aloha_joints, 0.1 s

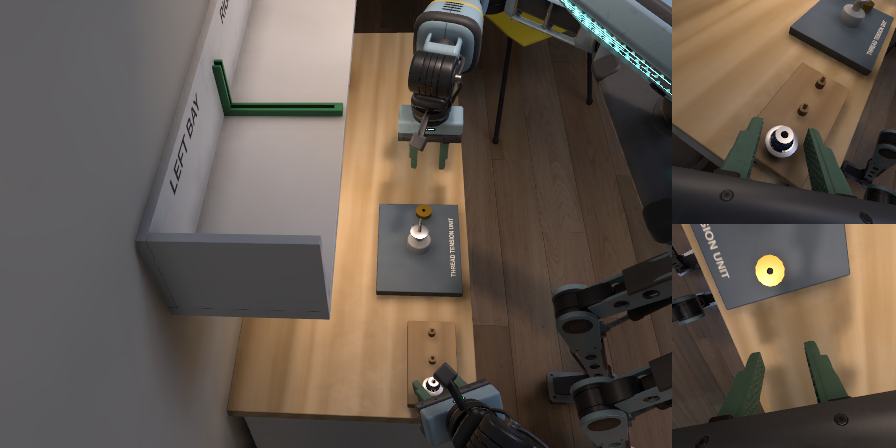R joints 129 43 -90 114 -84 92 -13, 470 -180 84, -1 -1 -100, 99 -11 0, 41. L joints 57 65 -25 115 -78 60 -43, 491 249 42, 27 -73 -62, -94 -34 -1, 42. Torso joints 320. Base. Camera 582 700 1020, 5 -62 -78, -100 -1 -6
[0.997, 1.128, -0.435, 2.008, -1.367, 1.041, -0.742, 0.38, 2.246, 0.753, -1.573, 1.984, -1.473, 1.613, -0.231, 0.37, 0.320, 0.000, 0.000, 0.000]

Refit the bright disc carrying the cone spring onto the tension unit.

[0.993, 1.126, -0.437, 2.007, -1.372, 1.036, -0.746, 0.38, 2.246, 0.753, -1.573, 1.984, -1.473, 1.613, -0.231, 0.37, 0.320, 0.000, 0.000, 0.000]
